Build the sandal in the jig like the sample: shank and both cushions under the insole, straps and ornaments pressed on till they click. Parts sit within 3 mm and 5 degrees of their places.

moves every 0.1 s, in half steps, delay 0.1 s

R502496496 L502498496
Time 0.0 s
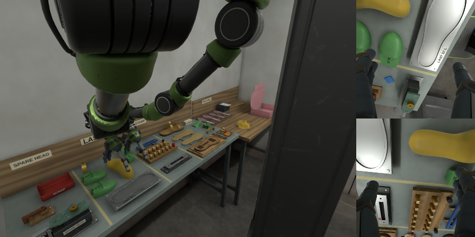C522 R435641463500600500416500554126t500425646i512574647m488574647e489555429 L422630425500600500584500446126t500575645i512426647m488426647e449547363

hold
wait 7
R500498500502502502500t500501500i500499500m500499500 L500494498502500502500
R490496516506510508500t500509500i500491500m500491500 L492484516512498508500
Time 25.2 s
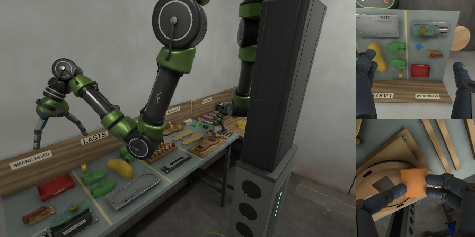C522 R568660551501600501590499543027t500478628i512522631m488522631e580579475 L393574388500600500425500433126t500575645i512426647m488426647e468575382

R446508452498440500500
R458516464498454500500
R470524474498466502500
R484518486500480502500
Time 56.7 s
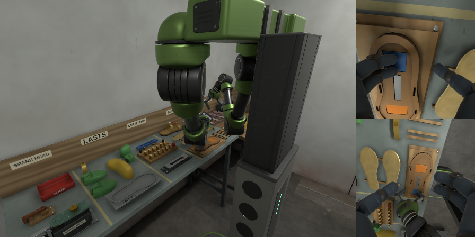C522 R561609558500600500586500449056t500463635i512537636m488536636e578611485 L528664524503600499429503570056t500537635i512464634m488464634e517595431

Rt500489508i500510507m500510507 Li500500506
Rt500475511i500523511m500524511 Lm500500506
Rt500470510i500528510m500528510 Li500500506
Rt500475505i500524505m500524505
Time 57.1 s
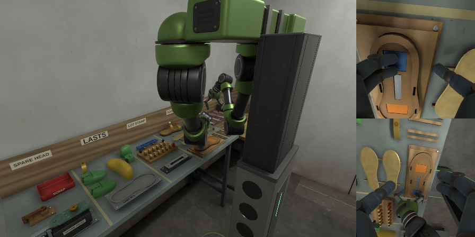C522 R561609558500600500586500449088t500447644i512552645m488552645e578611485 L528664525503600498429503570056t500537635i512464635m488464635e517595431

Rt500486501i500514501m500514501 Li500499505
Rt500492499i500509499m500509499
L498538494
hold
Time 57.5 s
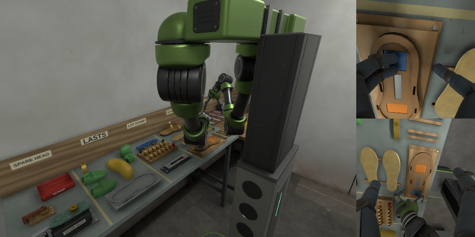C522 R561609558500600500586500449126t500426646i512572647m488573647e578611485 L528664525503600498429503570056t500537635i512464636m488464636e517595431

Rt500508500i500492500m500492500 L498524494
Rt500512500i500488500m500488500 L498502494
L498478494506494506500
Rt500509499i500490499m500490499 L500456494508486506500m500499502
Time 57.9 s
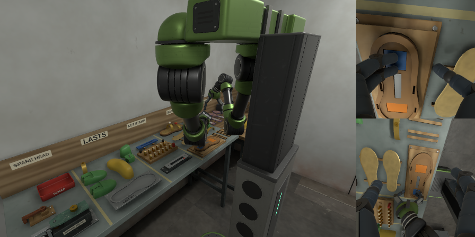C522 R561609558500600500586500449110t500436646i512563647m488563647e578611485 L528663525502600498428503569057t500537635i512464639m488464639e517596430

Rt500510499i500490499m500490499 L500428494510478504500i500499499m500500499
Rt500510500i500489500m500489500 L502400492512468500500i500501497m500500497
Rt500511500i500488500m500488500 L498380492516456494500i500501496m500500496
Rt500511500i500488500m500488500 L498360490522446486500
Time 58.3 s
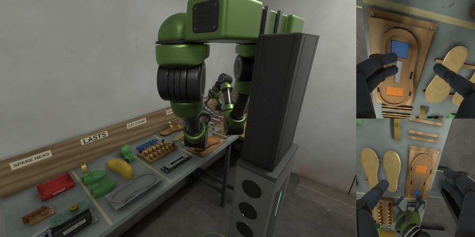C522 R561609558500600500586500449087t500447646i512551647m488551647e578611485 L528647524502600506417498556056t500537635i512464637m488464637e517598428

Rt500511500i500490500m500490500 L488354484526436478500
Rt500504500i500495500m500495500 L474358472532428474500
Rt500504500i500497500m500497500 L454378458536424470500
Ri500497500m500497500 L438406446538422466500
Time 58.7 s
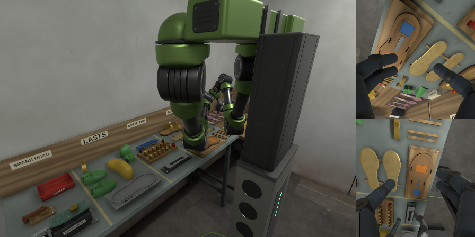C522 R561609558500600500586500449070t500455646i512542647m488542647e578611485 L524623521510596527402505517056t500537635i512464636m488464636e515600424

R484498498i500499500m500499500 L424432443540424462500
R458498506500502500500t500503500i500497500m500497500 L416454443544426460500
R424498515500504500500t500501500i500501500m500501500 L412468443544428458500
R394500523500506500500i500501500m500501500 L412480443544430456500
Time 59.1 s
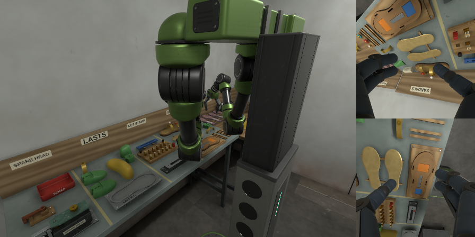C522 R555609560500600500586500448065t500458646i512540647m488540647e575610486 L510612512512581557408530477056t500537635i512464636m488464636e508608412

R372500525500508500500i500501500m500501500 L416486441542430454500
R356504529502510500500 L420492437540430452500
R350508531502510500500 L426496435536430448500
R346516531502512500500 L430498432532430446500
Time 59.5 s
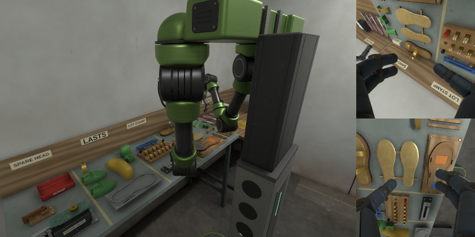C522 R531610565501600499583499444066t500458646i512541647m488541647e566607491 L495610502504562578437563454056t500537635i512464636m488464636e502614396

R350530531502512502500 L432498432528430444500
R354548529502512502500 L436500432524430442500
R380578525502512502500 L438500434520430442500
R416612517502512502500 L442500434518428440500
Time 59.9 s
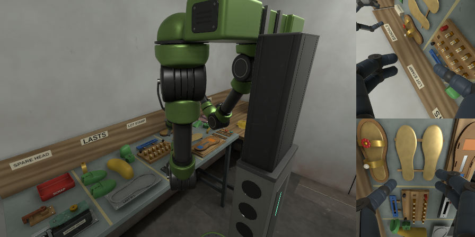C522 R505618571501600499578499438066t500458646i512541647m488541647e555604494 L483610491488550586486584448056t500537635i512464636m488464636e500617382

R456636506500512502500 L442498434516428440500
R484642500502510502500 L446498436514428440500
R498630498502508502500 L446498438512428440500
R504610498502506500500 L448500438510428440500
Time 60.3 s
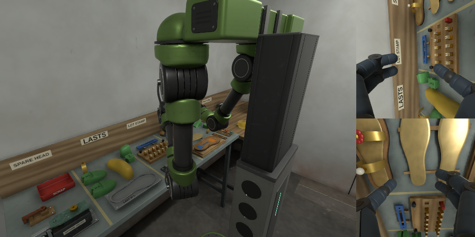C522 R499642572500600499574500433066t500458646i512541647m488541647e556606489 L472610479470551581538584461056t500537635i512464636m488464636e501617374

R504578498 L446498438510428440500
R502542498 L446498440508426442500
L444498440506426442500
L444498438504426442500
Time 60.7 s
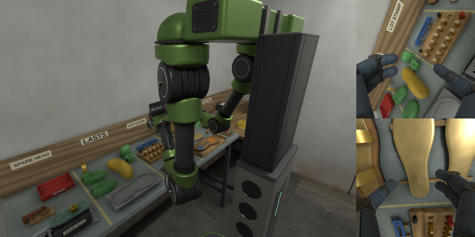C522 R499652572500600500573500432066t500458646i512541647m488541647e557607487 L462610469457561566577563492056t500537635i512464636m488464636e502617371

L444498436504426442500
L442496436502424444500
L438498434502422446500
L434496430500422446500
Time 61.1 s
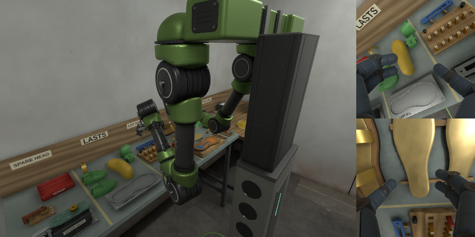C522 R499652572500600500573500432066t500458646i512541647m488541647e557607487 L452610457455576546589533532056t500537635i512464636m488464636e501617373

L429498424500420448500
L423496421500420450500
L419498415500418454500
L413498411498416456500
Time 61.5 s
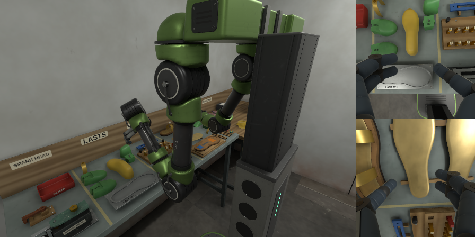C522 R499652572500600500573500432066t500458646i512541647m488541647e557607487 L438609443463589526569507572056t500537635i512464636m488464636e496617376

L407498403498414460500
L399498397498414462500
L395498389498414466500
L395498385498416470500
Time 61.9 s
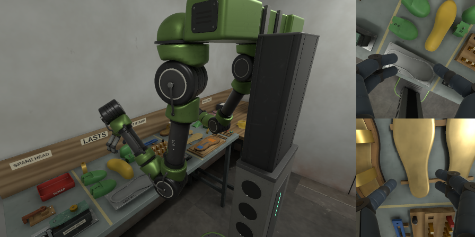C522 R499652572500600500573500432066t500458646i512541647m488541647e557607487 L421610425478597510524496597056t500537635i512464636m488464636e487616379

L397498379498420474500
L399498377498424476500
L407498379498428478500
L419498385498436482500
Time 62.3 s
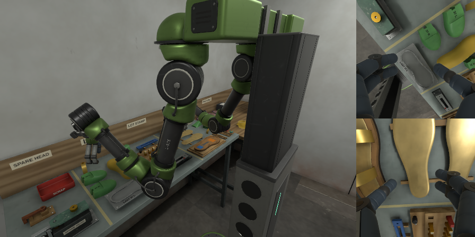C522 R499652572500600500573500432066t500458646i512541647m488541647e557607487 L406609407491600502481496598056t500537635i512464636m488464636e478614377

L435500398498446486500
L451500416498458490500
L470500442498472494500
L486498470
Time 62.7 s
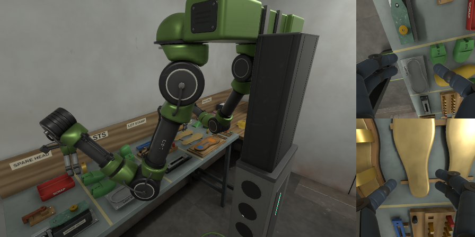C522 R499652572500600500573500432066t500458646i512541647m488541647e557607487 L394610388500600501450499586056t500537635i512464636m488464636e468611373

L496498490500494500500
hold
L502498500
hold
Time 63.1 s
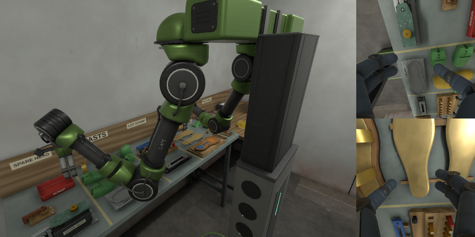C522 R499652572500600500573500432066t500458646i512541647m488541647e557607487 L393610387500600501447500585056t500537635i512464636m488464636e467611372

hold
hold
L504498500
R504498498 L504498502
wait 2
R502498500
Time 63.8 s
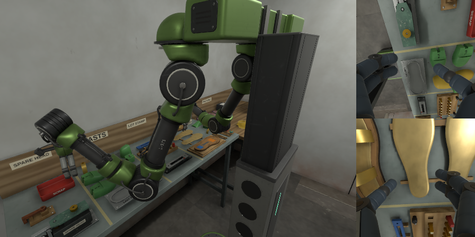C522 R500652572500600500573500432066t500458646i512541647m488541647e557608487 L393609387500600501447500585056t500537635i512464636m488464636e467611372

hold
R502502500
R502520498
R502542496
R502560496
R502564496500502502500
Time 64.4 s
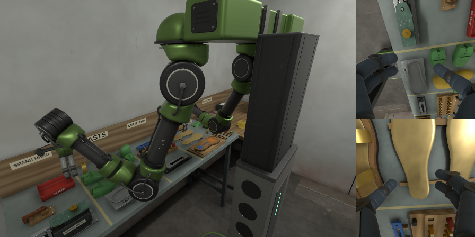C522 R500655572500600500573500432066t500458646i512541647m488541647e557608486 L393609387500600501447500585056t500537635i512464636m488464636e467611372

R502556498
R502542498
R502524498
hold
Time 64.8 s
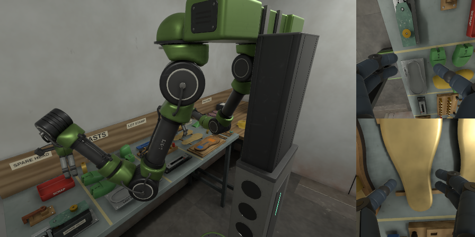C522 R500666572500600500573500431066t500458646i512541647m488541647e558608486 L393609387500600501447500585056t500537635i512464636m488464636e467611372

hold
Rt500504500i500496500m500496500
Rt500505500i500495500m500495500
Ri500495500m500495500
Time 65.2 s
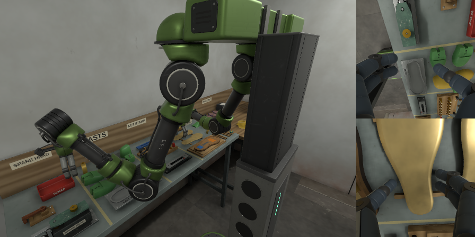C522 R500667571500600500573500431061t500461646i512539647m488539647e558608485 L393609387500600501447500585056t500537635i512464636m488464636e467611372

Rt500505500i500495500m500495500
Rt500505500i500495500m500495500
Rt500505500i500495500m500495500
Rt500500499i500499500m500499500
Rt500508498i500495499m500495499
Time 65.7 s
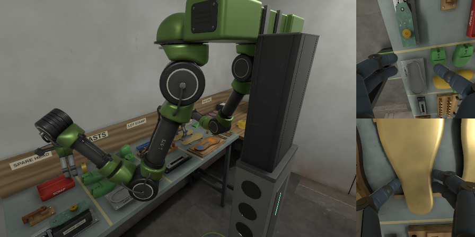C522 R500667571500600500573500431053t500465645i512534647m488534647e558608485 L393609387500600501447500585056t500537635i512464636m488464636e467611372

Rt500516496i500489498m500489498
Rt500522495i500484497m500484497
Rt500519495
Rt500514497i500486497m500486497
Rt500510498 L502500500
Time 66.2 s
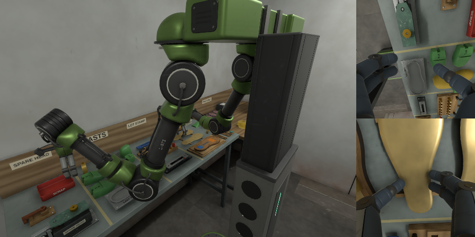C522 R499666571499600500573500431039t500473644i512529646m488529646e558608486 L393609387500600501447499585056t500537635i512464636m488464636e467611372

Rt500512497i500490498m500490498
Ri500489498
Rt500513497m500489498
R502504500t500514497i500488498m500488498
R502492500t500515496i500487498
R502476500t500516495i500486497m500487497
R504446500
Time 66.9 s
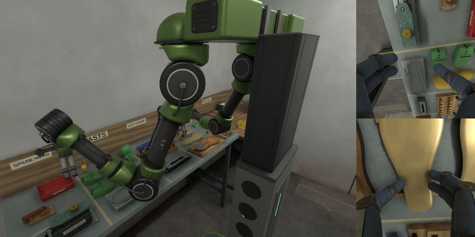C522 R499665572500600500573500431038t500473644i512529646m488529646e558608486 L393610387500600501447500585056t500537635i512464636m488464636e467611372

R508422494
R534410470
R562416442500502498500
R591438413
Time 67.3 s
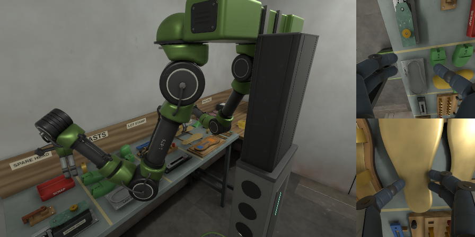C522 R502652569499600500573501431038t500473644i512529647m488529646e561610482 L393610387500600501447500585056t500537635i512464636m488464636e467611372

R609462397
R619484389498502500500
R623496387498504500500
R621508389
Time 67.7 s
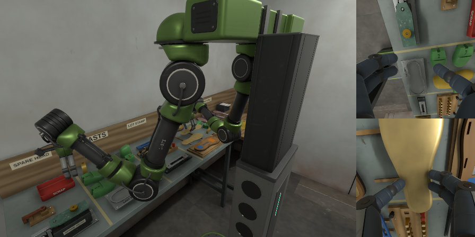C522 R521645552500600500572501430038t500473644i512529647m488529646e573616463 L393610387500600501447500585056t500537635i512464636m488464636e467611372

R615518393498504498500
R599536407
R577552427
R548560456
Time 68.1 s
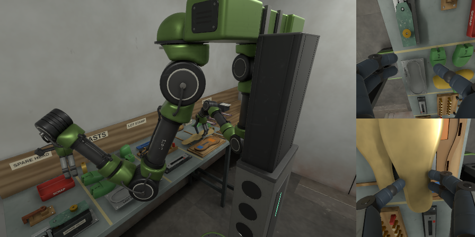C522 R540649534500600500570500429038t500473644i512529647m488529646e582616441 L393610387500600501447500585056t500537635i512464636m488464636e467611372

R524558480
R508538494
hold
R502504500
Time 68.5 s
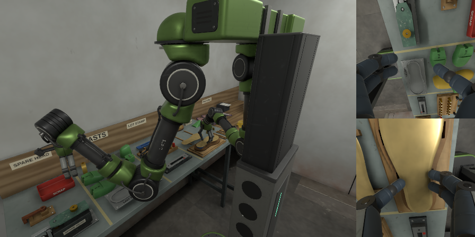C522 R544658530500600499570499429038t500473644i512529647m488529646e583616437 L393610387500600501447500585056t500537635i512464636m488464636e467611372

hold
hold
R502498498504500498500
R502498500506500496500
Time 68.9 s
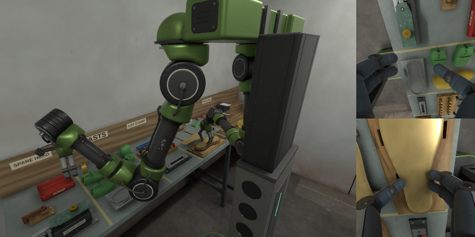C522 R544659530501600499570499429038t500473644i512529647m488529646e583616436 L393610387500600501447500585056t500537635i512464636m488464636e467611372

R502502500
R502508498
R498508494
R496504492
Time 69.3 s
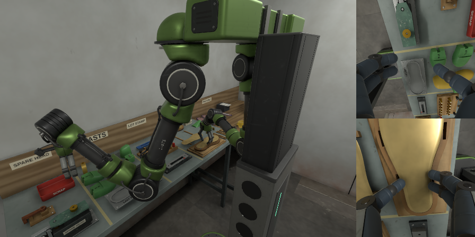C522 R544659530502600502570500429038t500473644i512529647m488529646e584615435 L393610387500600501447500585056t500537635i512464636m488464636e467611372

R496500494
R498500496
hold
hold
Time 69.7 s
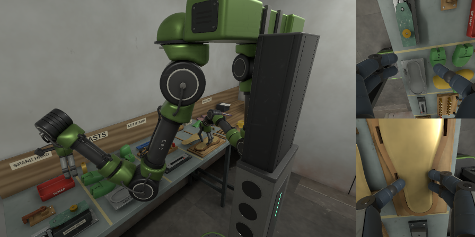C522 R544660529502600502570500429038t500474644i512529647m488529646e584615435 L393610387500600501447500585056t500537635i512464636m488464636e467611372

Rm500486496
Rt500512496i500489497m500489497
Rt500502499i500497499m500497499
Rt500492501i500504500m500505500
Rt500490501i500507500m500507500
Rt500489501m500508500
Rt500494500m500505500
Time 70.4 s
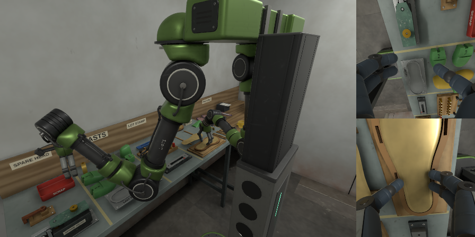C522 R543660529502600502570500429049t500467645i512533646m488533646e584615435 L393610387500600501447500585056t500537635i512464636m488464636e467611372

Rt500498500i500502500m500502500
hold
R502494500500500502500
R504488500496500504500t500501500i500498500m500499500
R524488520t500503500m500498500
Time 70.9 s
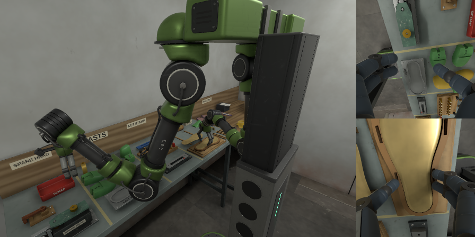C522 R543659529502600502570500429056t500463645i512536646m488536646e584615435 L393610387500600501447500585056t500537635i512464636m488464636e467611372

R552494546t500501500i500499500m500499500
R556502550500502502500t500504500i500497500m500497500
R538510532t500501500i500499500m500499500
R516516510t500505500i500496500m500496500
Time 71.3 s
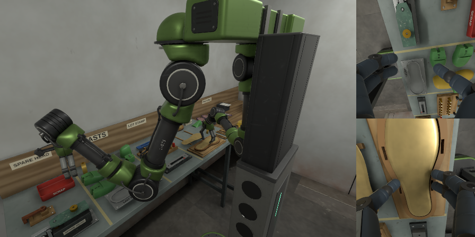C522 R550659535500600500570500428051t500466645i512534647m488534646e581616439 L393610387500600501447500585056t500537635i512464636m488464636e467611372

R504518500500500500500t500500501i500499500m500499500
R500514498
Rt500499500
hold
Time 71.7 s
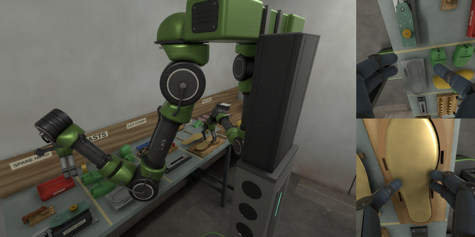C522 R551660536500600501570501428048t500468645i512532646m488532646e581616439 L393610387500600501447499585056t500537635i512464636m488464636e467611372

Rt500498500i500500501
R502512498
hold
R502504498t500497501
R502494498t500500501i500499501m500499500
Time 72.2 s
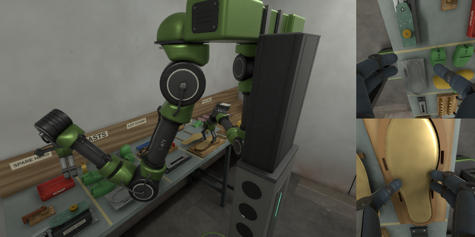C522 R551660536500600501570500428048t500467645i512532646m488532646e581616439 L393610387500600501447499585056t500537635i512464636m488464636e467611372

R502476502t500504501i500496501m500495501
R502454508t500505500i500495500m500495500
R508440532t500506500i500495500m500495500
R516438562500498500500t500505500i500495500m500495500
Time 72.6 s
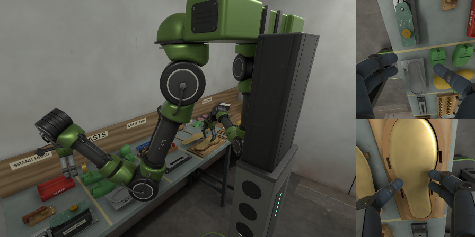C522 R552654538500600500570500428040t500471646i512528647m488528647e580617442 L393610387500600501447500585056t500537635i512464636m488464636e467611372

R527450600t500506498i500496499m500495499
R533466630t500501500i500499500m500499500
R537480646500498500500t500505499i500497499m500497499
R537490652t500499500i500500501m500500501
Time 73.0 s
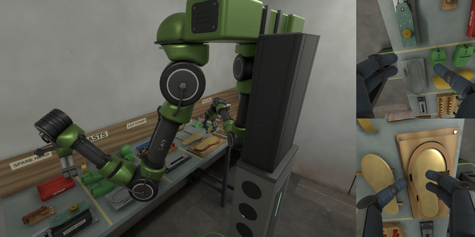C522 R556647558500600500571500429032t500475645i512525646m488525646e577616464 L393610387500600501447500585056t500537635i512464636m488464636e467611372

R537494646t500504499i500497499m500497499
R535498638t500498500i500500501m500500501
R531506616502498500500t500499501
R525516592t500498501
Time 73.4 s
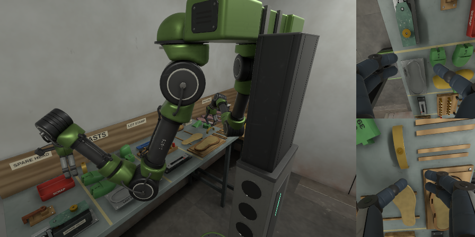C522 R562647583500600499571500430031t500476645i512524647m488524647e577610487 L393610387500600501447500585056t500537635i512464636m488464636e467611372

R516518558
hold
hold
hold
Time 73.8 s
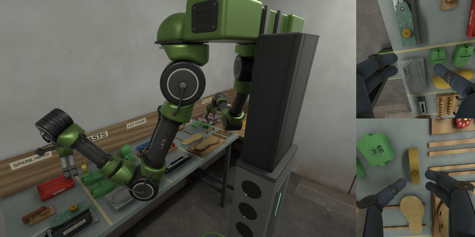C522 R565649591500600500572500430032t500475645i512524647m488524647e578607493 L393609388500600501447500585056t500537635i512464636m488464636e467611372

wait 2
R500500498
hold
R500500498
hold
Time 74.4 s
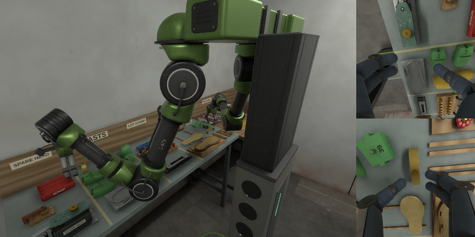C522 R564649591500600500572500430032t500475645i512524647m488524647e578607493 L393610388500600501447500585056t500537635i512464636m488464636e467611372

hold
R500526498
R502550500
R502562498
R502552498
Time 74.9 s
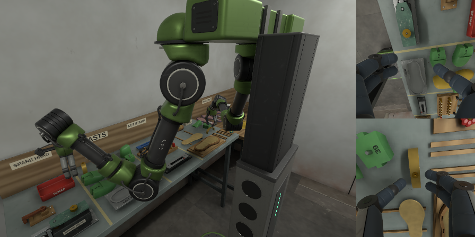C522 R564656591500600500572500430032t500475645i512524647m488524647e578608492 L393610387500600501447500585056t500537635i512464636m488464636e467611372

R502532498500500500500
R500514498
hold
Rt500504500i500495500m500495500
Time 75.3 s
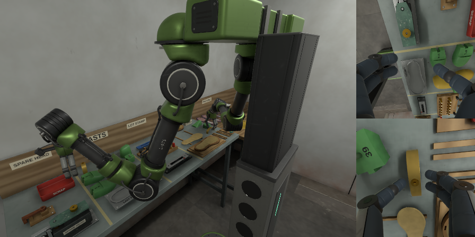C522 R564661591500600500572500430032t500475645i512524647m488524647e578608492 L393610387500600501447500585056t500537635i512464636m488464636e467611372

Rt500505500i500494500m500494500
Rt500505500i500494500m500494500
Rt500505500i500494499m500494499
Rt500505500i500494499m500494499
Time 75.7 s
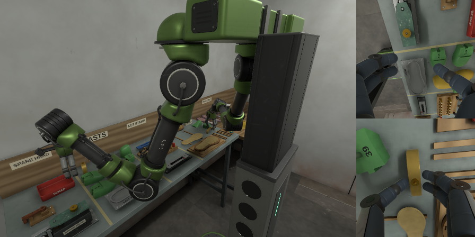C522 R564661591500600500572500430021t500480645i512518647m488518647e578608492 L393610387500600501447500585056t500537635i512464636m488464636e467611372

Rt500505500i500494500m500494500
Rt500501500i500499500m500499500
Rt500505498i500497499m500497499
Rt500509496i500494497m500494497
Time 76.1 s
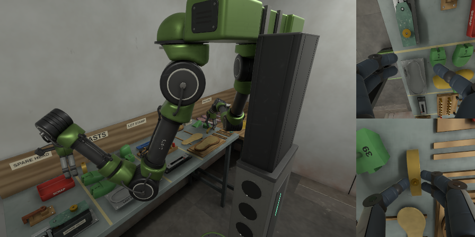C522 R564660591500600500572500430017t500482646i512516647m488516647e578608492 L393610387500600501447500585056t500537635i512464636m488464636e467611372

Rt500511495i500492496m500492496
hold
Rt500510496i500491497m500491497
hold
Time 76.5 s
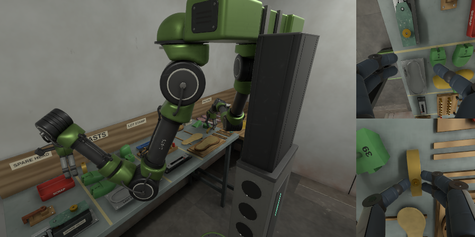C522 R564661591500600500572500430015t500484645i512516646m488516646e578608492 L393610388500600501447500585056t500537635i512464636m488464636e467611372

Rt500510497
hold
hold
R502480500500494500500
